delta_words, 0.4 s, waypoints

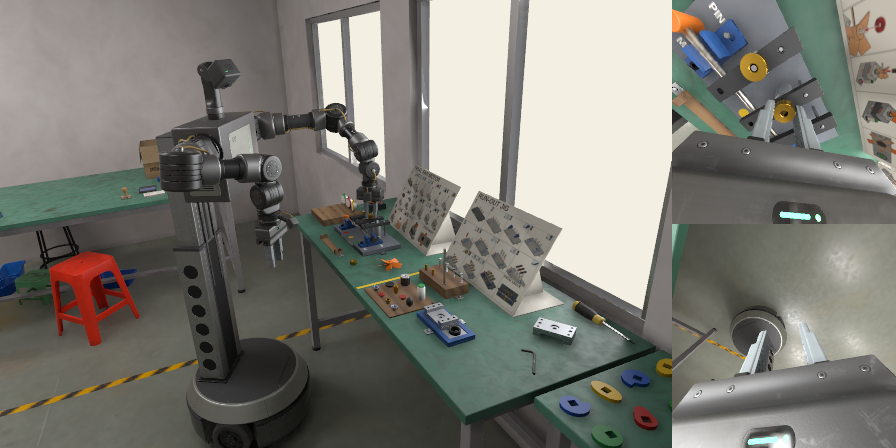R -225 592 1262, 0 100 0, -34 0 -94, 41. L 104 704 1901, 0 100 0, 92 0 -40, 27. Base. Camera 810, -3 36 93, 100 7 0

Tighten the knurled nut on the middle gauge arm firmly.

R away 1 L right 1 away 1 cw 50 close 27 B500500500
